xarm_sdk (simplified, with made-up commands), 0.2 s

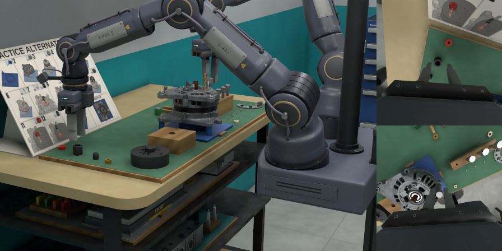R 407 -66 154, 0 0 -100, -38 -92 0, 22. L 590 348 67, 0 0 -100, 20 -98 0, 38. Base. Camera -387 1596 547, 44 -85 -28, -89 -46 1
right.set_servo_cartesian([407.4, -65.5, 153.9, 179.9, -0.2, -22.6])
right.set_gripper_position(169)
left.set_servo_cartesian([590.2, 348.1, 67.3, -179.9, -0.1, 11.7])
left.set_gripper_position(296)
base.move(0.0, 0.0, 0.0)

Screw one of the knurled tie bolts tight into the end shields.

right.set_servo_cartesian([406.7, -66.0, 153.1, 179.8, -0.1, 5.2])
left.set_servo_cartesian([590.2, 348.3, 67.2, -179.9, -0.1, 11.7])
base.move(0.0, 0.1, 0.0)
